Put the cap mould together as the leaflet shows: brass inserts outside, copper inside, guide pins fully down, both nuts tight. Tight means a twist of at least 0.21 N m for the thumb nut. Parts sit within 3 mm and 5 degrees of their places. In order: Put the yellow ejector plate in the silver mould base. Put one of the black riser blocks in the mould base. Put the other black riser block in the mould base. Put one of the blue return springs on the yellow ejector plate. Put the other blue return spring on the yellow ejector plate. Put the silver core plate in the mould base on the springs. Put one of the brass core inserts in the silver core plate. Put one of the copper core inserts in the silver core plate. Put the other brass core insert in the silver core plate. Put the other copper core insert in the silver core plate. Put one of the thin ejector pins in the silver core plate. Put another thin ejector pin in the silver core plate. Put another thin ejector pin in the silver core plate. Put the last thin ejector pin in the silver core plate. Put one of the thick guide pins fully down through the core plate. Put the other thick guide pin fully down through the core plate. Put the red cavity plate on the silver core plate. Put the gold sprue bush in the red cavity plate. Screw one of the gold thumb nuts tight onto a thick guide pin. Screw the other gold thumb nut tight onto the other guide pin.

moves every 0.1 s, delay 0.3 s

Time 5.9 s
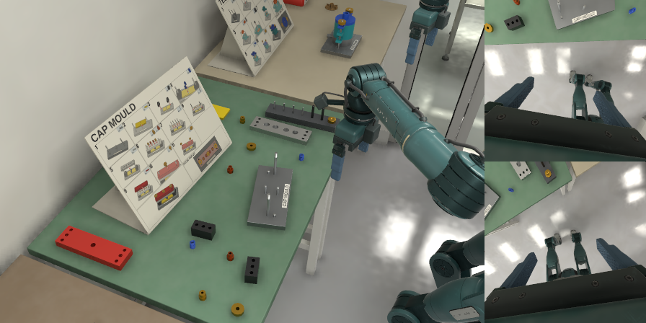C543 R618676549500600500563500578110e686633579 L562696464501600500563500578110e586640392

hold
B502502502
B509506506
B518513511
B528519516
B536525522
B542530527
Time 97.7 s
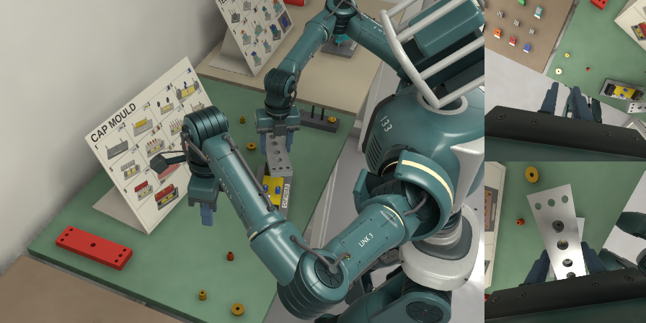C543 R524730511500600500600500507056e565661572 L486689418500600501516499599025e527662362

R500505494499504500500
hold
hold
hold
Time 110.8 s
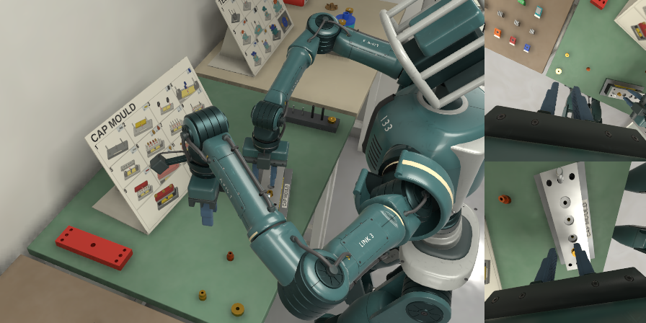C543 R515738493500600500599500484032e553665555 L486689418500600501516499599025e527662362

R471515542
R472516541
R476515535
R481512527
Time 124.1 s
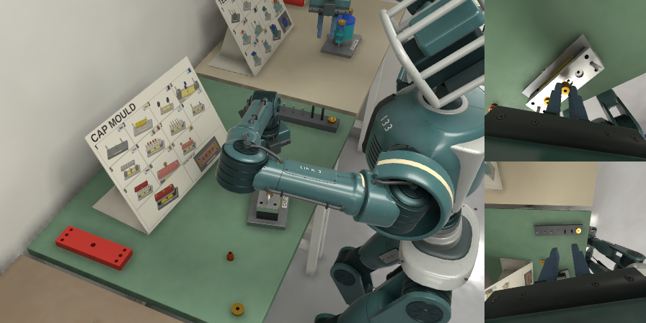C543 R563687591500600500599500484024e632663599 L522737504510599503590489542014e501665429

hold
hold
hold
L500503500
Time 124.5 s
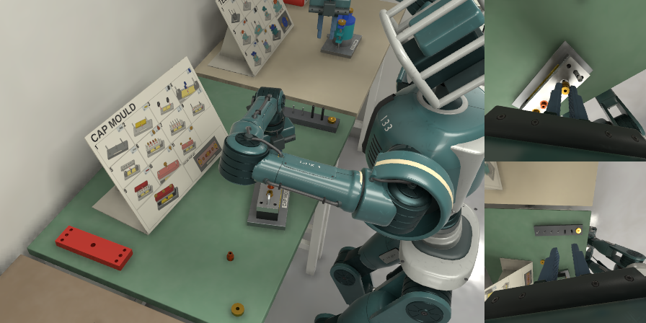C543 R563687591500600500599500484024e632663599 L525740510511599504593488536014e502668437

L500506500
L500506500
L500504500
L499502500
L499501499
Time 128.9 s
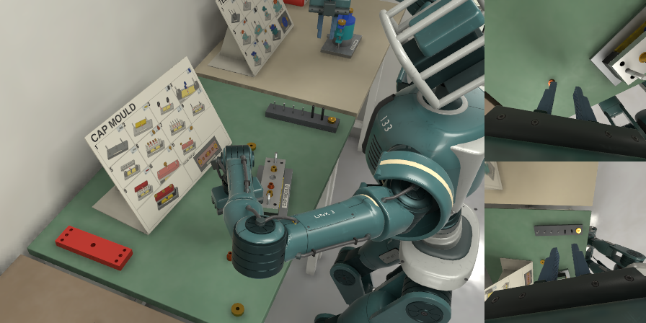C543 R563687591500600500599500484024e632663599 L499743455502600501593498536032e508668384

hold
hold
hold
hold
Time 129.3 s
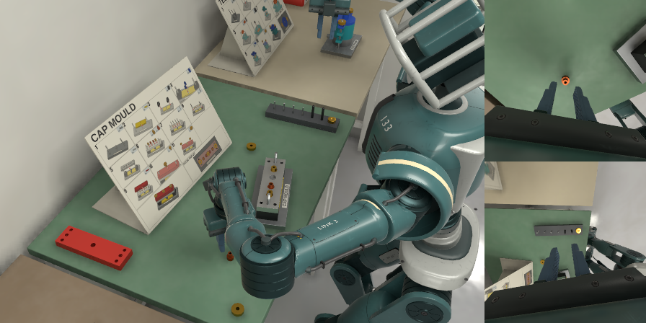C543 R563687591500600500599500484024e632663599 L496749448501600501593498536032e511672377

hold
hold
L500500501
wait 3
L500509500
L501518500
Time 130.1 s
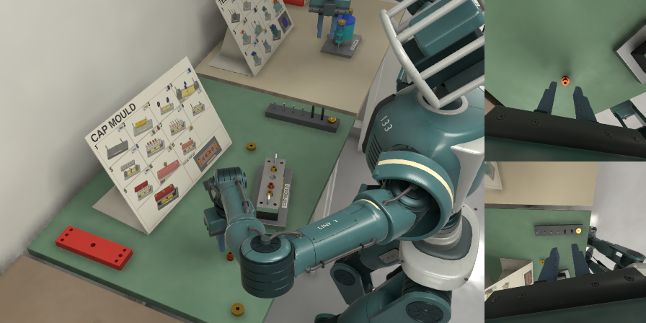C543 R563687591500600500599500484024e632663599 L496749448501600501593499536032e511672378

L501521500
L500518500
L499511500
hold
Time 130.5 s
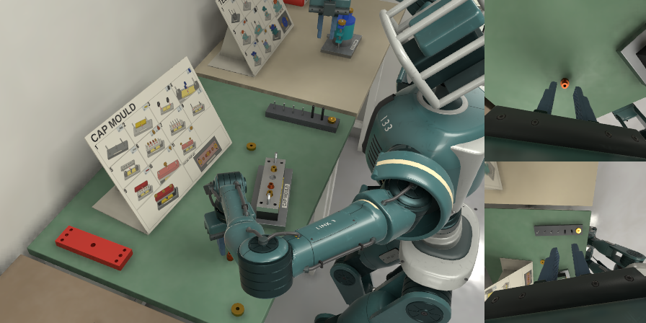C543 R563687591500600500599500484024e632663599 L496754448501600501593498536032e510673378

L500500500
L501499500500500500468
hold
L500500500
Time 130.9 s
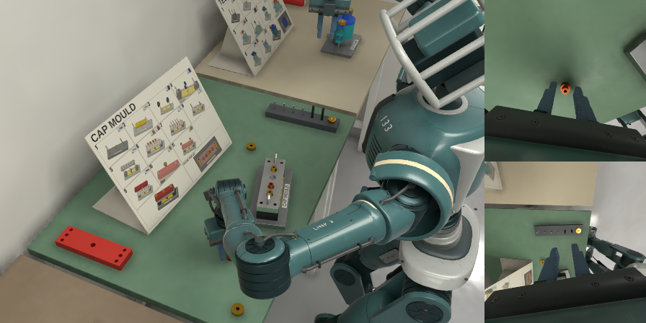C543 R563687591500600500599500484024e632663599 L496758448501600501593498536032e509675379

hold
hold
hold
hold
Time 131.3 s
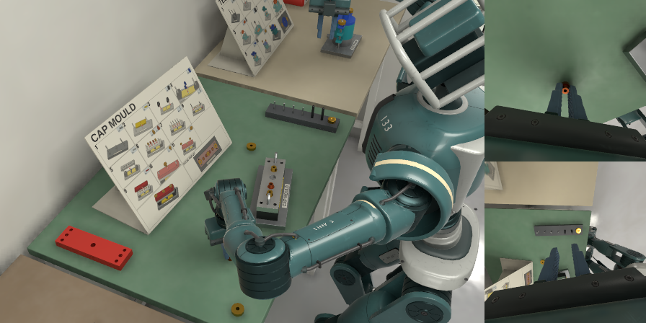C543 R563687591500600500599500484024e632663599 L496758448501600501593499536011e510675379

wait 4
L499501499
hold
L500501500
hold
L501500501
L503494505
L505487511
L510479522501500499500e493488515
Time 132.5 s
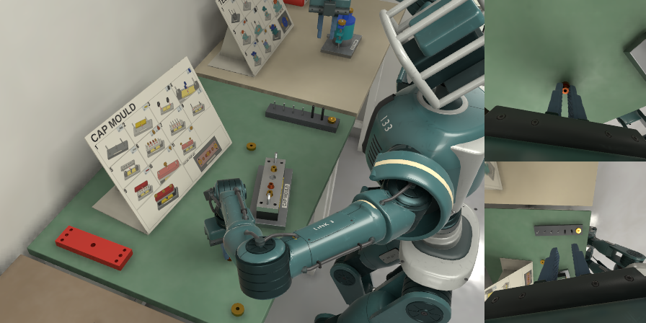C543 R563687591500600500599500484024e632663599 L496758448501600501593499536011e510675379

L515475532501500498500
L518472538
L520471539500500498500
L520471540501500497500
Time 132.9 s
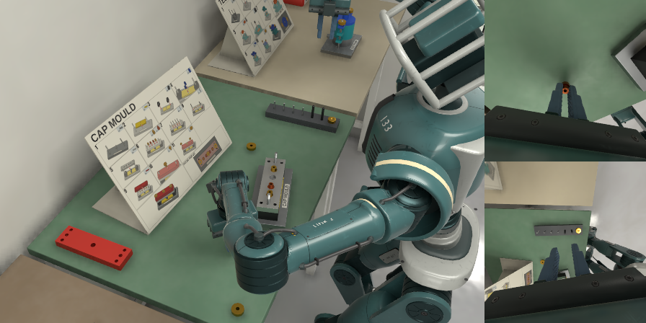C543 R563687591500600500599500484024e632663599 L498753452502600502593498536011e508673382

L520473541501500497500e491484535
L521478543501500498500
L522484545501500498500
L523493546501500497500
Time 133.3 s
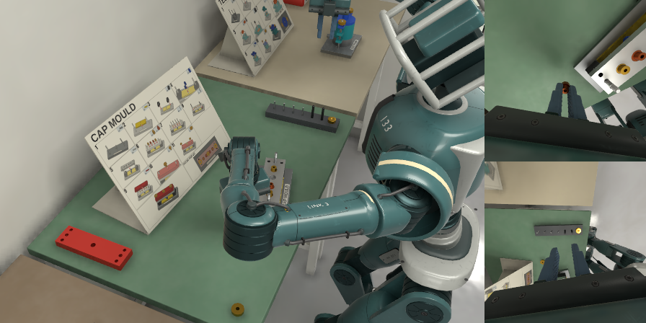C543 R563687591500600500599500484024e631663599 L506741468505600502593495536011e503667395

L523500546502500497500
L522505543502500498500e499501545
L519507537
L513510526501500499500
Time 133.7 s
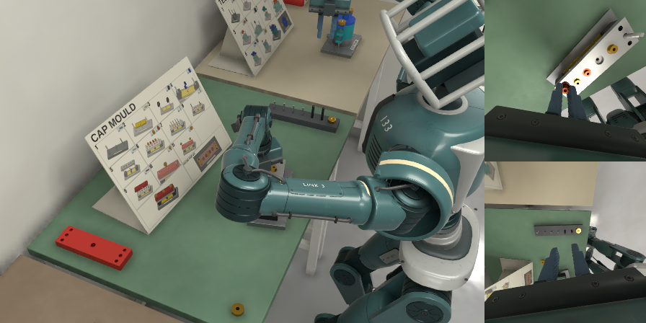C543 R563687591500600500599500484024e632663599 L515734486508600502593492536011e500663413

L507513514
L502510505
hold
hold
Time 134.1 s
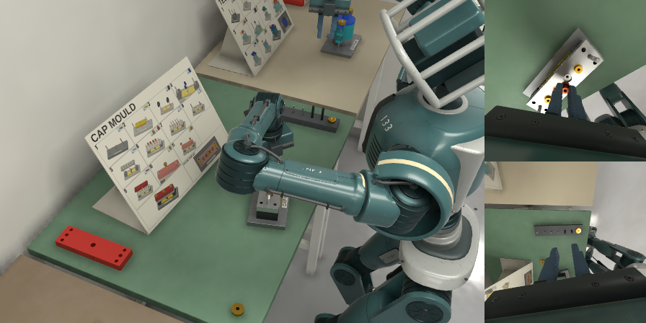C543 R563687592500600500599500484024e632663599 L523737501510599503593489536011e501665429

hold
L500502500
L500505500
L500506500
L499504500
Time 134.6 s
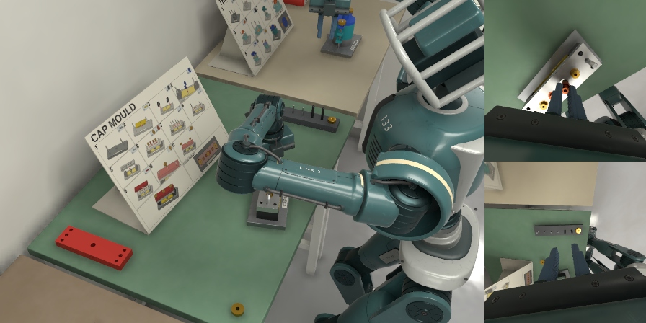C543 R563687591500600500599500484024e632663599 L524740502511599504593489536011e500666430

L499502500
L499501500
L499501499
L498501499
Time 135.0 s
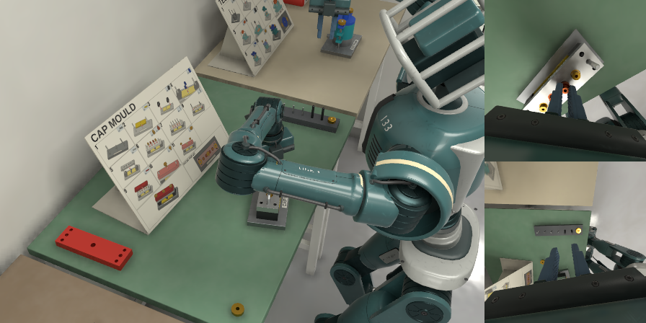C543 R563687591500600500599500484024e632663599 L523742503511599504593489536011e500667430

hold
L499501500
L499502500499500503500
L500502500498500505500
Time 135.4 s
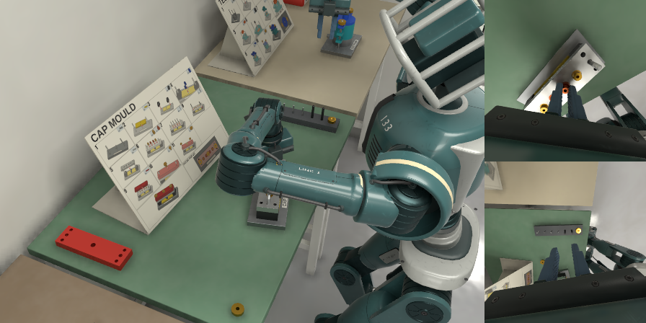C543 R563687591500600500599500484024e632663599 L523742502511599504593488536011e500668430

hold
L500500500499500502500
hold
hold
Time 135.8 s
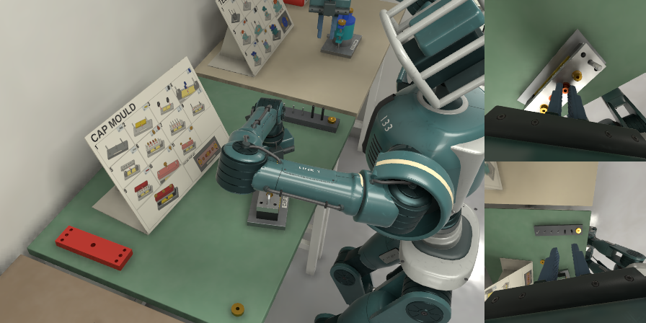C543 R563687591500600500599500484024e632663599 L523743502508600503593492536011e500667431

L500502500499500503500
L500503500498500505500
L500505500
L500505500499500502500
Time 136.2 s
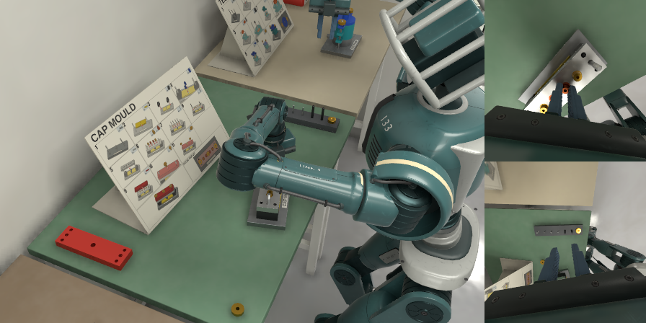C543 R563687591500600500599500484024e632663599 L523743502506600502593494536011e501667432

hold
hold
hold
L500502500500500500513
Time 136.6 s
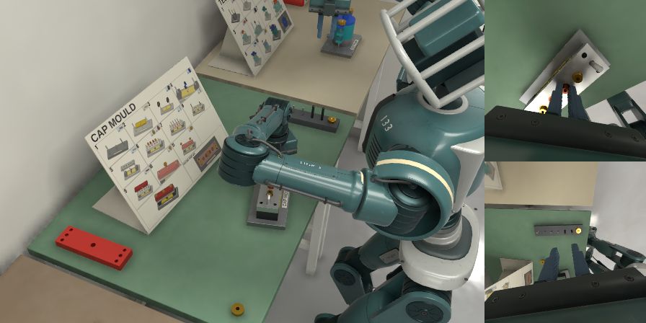C543 R563687591500600500599500484024e632663599 L523744502501600500593499536011e501666435

hold
hold
hold
hold
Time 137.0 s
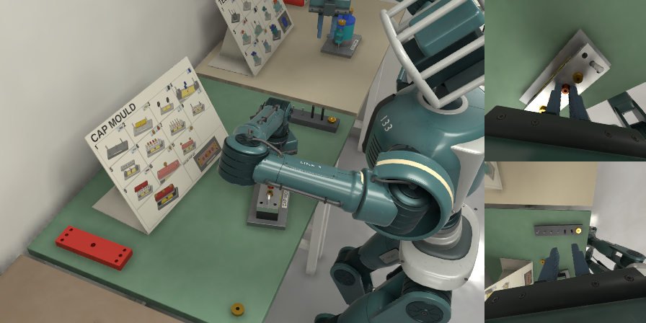C543 R563687591500600500599500484024e632663599 L523745502501600500593499536019e501666435

hold
R490515501500500500497 L500487495
R481530501 L499476488
R474540502e487501501 L496473474e500481470
R472543502 L496476459e500483456
R471544502 L496477450e502486446
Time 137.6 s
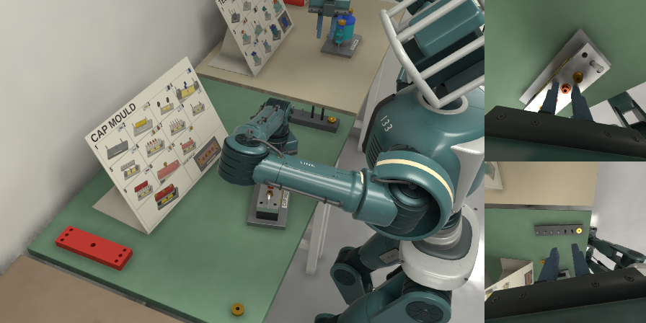C543 R561689592500600500599500484021e631663599 L524743502501600500593499536024e501665434

R471545501 L496478447e506489442
R471546502 L495479446e510493440
R471546503 L495478445e515496438
R470545503 L495478445e520498438
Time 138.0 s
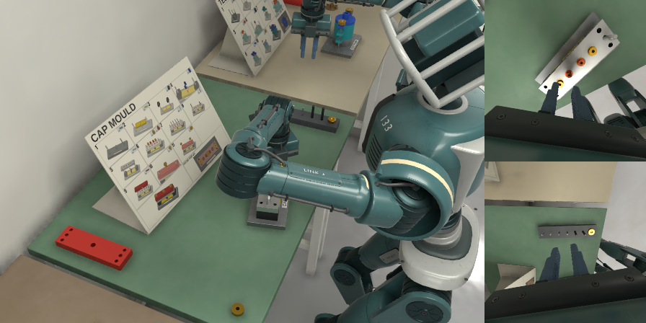C543 R550707592500600500599500484021e624664600 L522732487501600501593499536024e501659417

R471544502 L495478445
R473541502 L495478445499500500500
R477536502 L496478444
R486521502 L496478445
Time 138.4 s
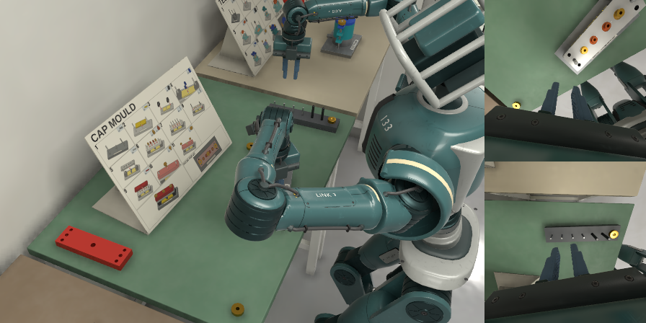C543 R538726594500600500599500483021e613667599 L520723465501600501593499536024e507657391

R494507501 L496478445
R499500500 L496478444
L496479445
L496478445
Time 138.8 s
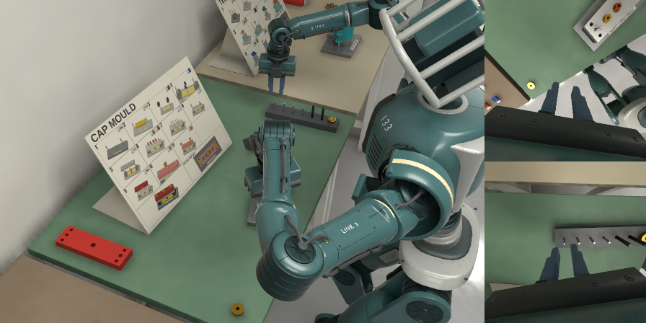C543 R529740594500600500599500484021e603671598 L518714443500600501594499535024e521662367

L496479448
L498486463
L499493481
L499496491
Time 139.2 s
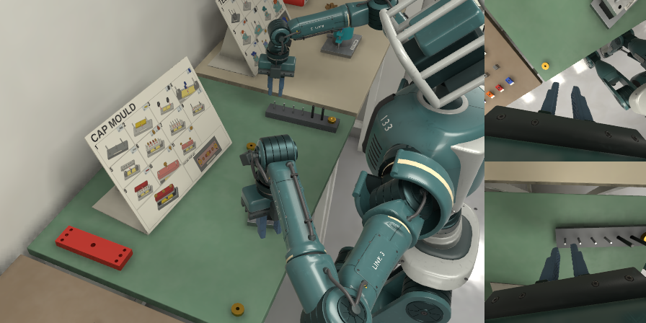C543 R528740594500600500599500484021e603671598 L516705421500600502594499535024e537674352

L498497493
R500500500 L499498493500500499500
Re500500499 L499498493e506499498
L499497493
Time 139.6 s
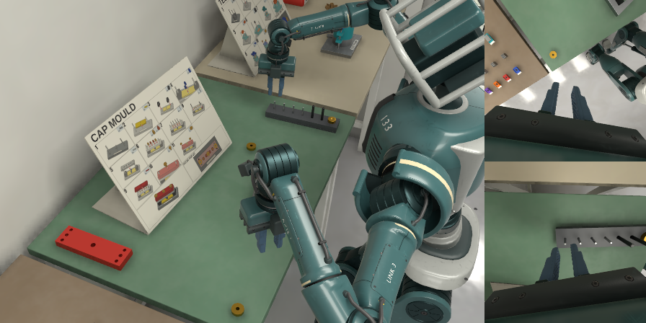C543 R528740594500600500599500484021e603671598 L515701410500600501594500535024e543679348

L499497493
L499497493
L500497492
Re500500499 L500497492e510493496
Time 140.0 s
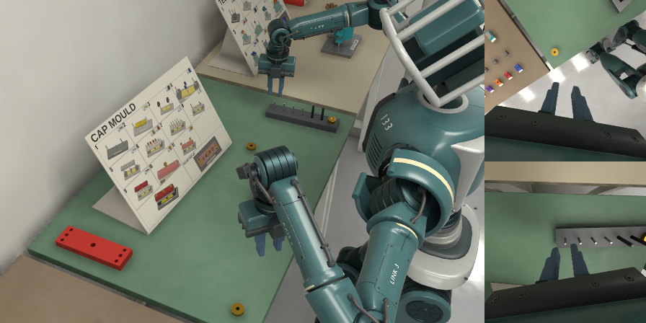C543 R528740594500600500599500484021e603671598 L515700407501600501594499535024e545679347

Re500500499 L500497493e509493497
L500497493e508496498
L499497493e506499498
L498494486e513495497
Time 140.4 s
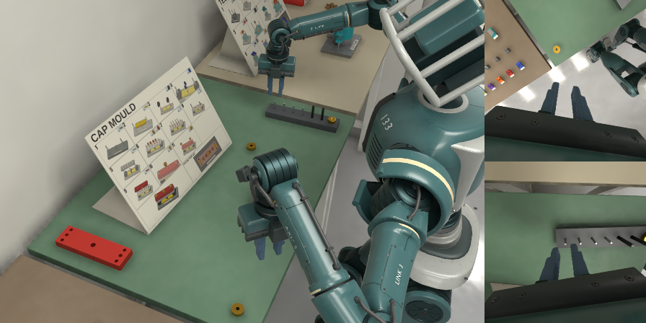C543 R528740594500600500599500484021e603671598 L514699404501600501594499535024e548678346

L498487468e528488493
L498481453e540480492
L497479448e540479494
L497483458e529482498
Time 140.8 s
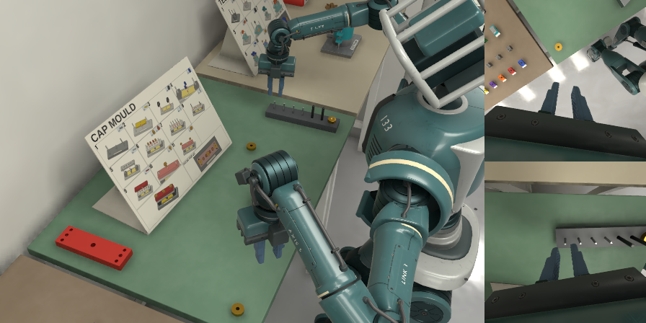C543 R528740594500600500599500483021e603671598 L514697400500600501594499535024e552676345

L498490477e516490499
hold
hold
L500501500
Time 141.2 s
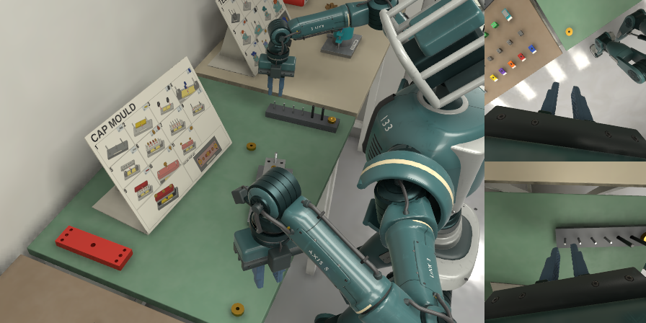C543 R528740594500600500599500484021e603671598 L512689381500600501594499535024e567668342

R500504500
R500512500
R500519500
R500520500
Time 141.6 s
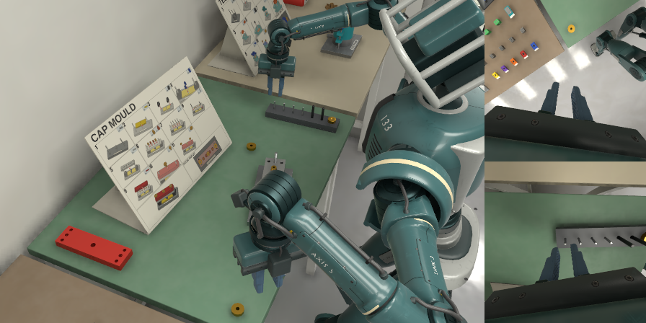C543 R528740594500600500599500483021e603671598 L512689380500600501594500535024e568667342

R500515500
R500509500
hold
hold
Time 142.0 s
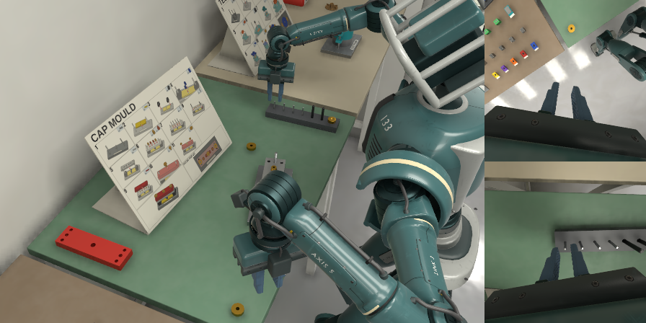C543 R528746594500600500599500483021e602673598 L512689380500600501594500535024e568667342

R500499500500500500479
hold
hold
hold
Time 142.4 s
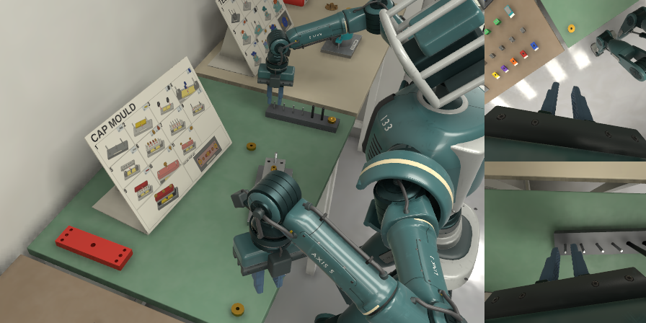C543 R528748594500600500599500484021e601674598 L512689380500600501594500535024e568667342

hold
hold
hold
hold
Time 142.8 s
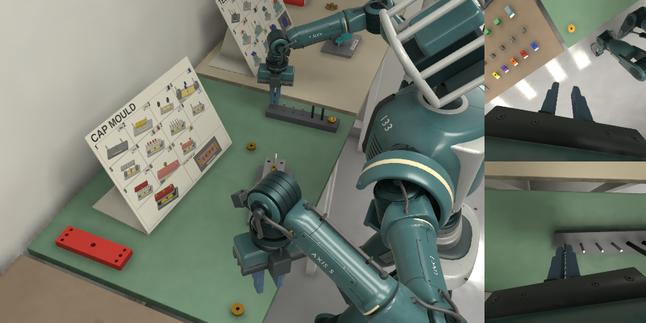C543 R528748594500600500599500484004e601674598 L512689380500600501594500535024e568667342

R500488500
R500475498
R499469489
R499472478
R497477464
R496482453
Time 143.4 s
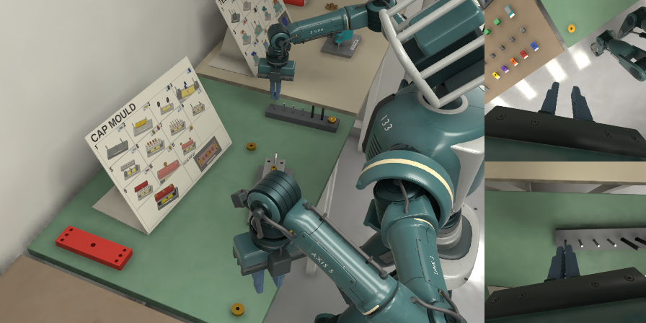C543 R528742594499600500599501483004e602673598 L512689380500600501594500535024e568667342

R496485447e484489493
R496485445e481487491
R496486445e478487489
R496486446e477489488
